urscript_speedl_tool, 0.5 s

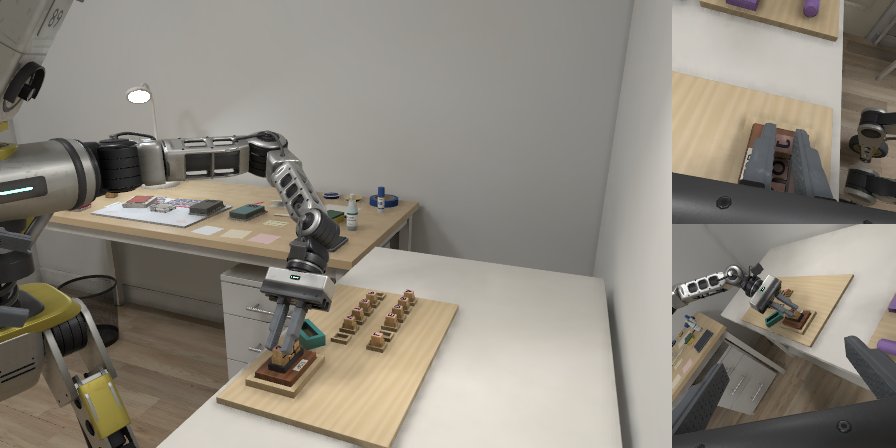R -362 231 547, 74 42 53, 37 40 -84, 110. L -92 431 741, -28 71 -65, -92 0 40, 17. Base. Camera 508, 0 30 95, 100 1 0

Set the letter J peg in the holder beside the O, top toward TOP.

speedl(in_tool([0.000, 0.000, 0.000, 0.00, 0.00, 0.00]), a=5) # right
rq_move(0) # right
speedl(in_tool([-0.012, 0.000, 0.012, -0.01, 0.00, 0.01]), a=5) # left
rq_move(255) # left
set_base([0.000, 0.000, 0.000])
